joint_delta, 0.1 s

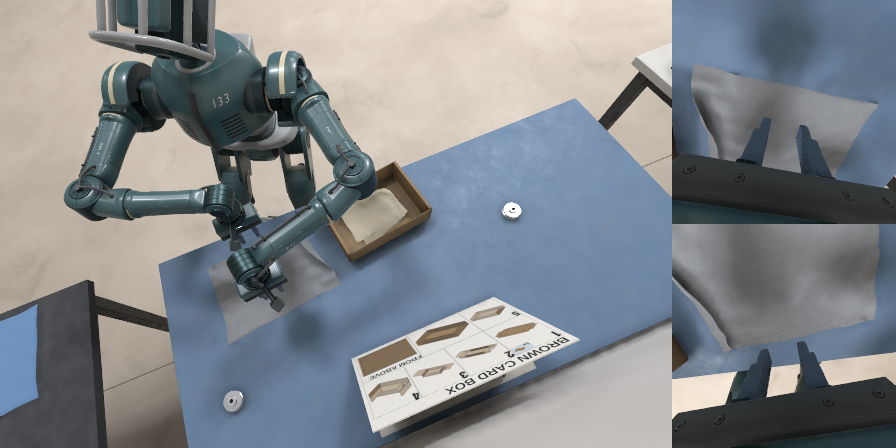R joints 91 3 -95 98 -90 85 66, 355 71 891, 1 -1 -100, 49 -87 1, 34. L joints 93 34 -98 88 93 -83 -97, 513 160 895, 0 -1 -100, 49 -87 1, 34. Torso joints 349. Base. Camera 724 438 1776, -41 -12 -90, -5 99 -11

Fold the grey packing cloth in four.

R489497489492488490496516 L487496497493491511495516 B500500500
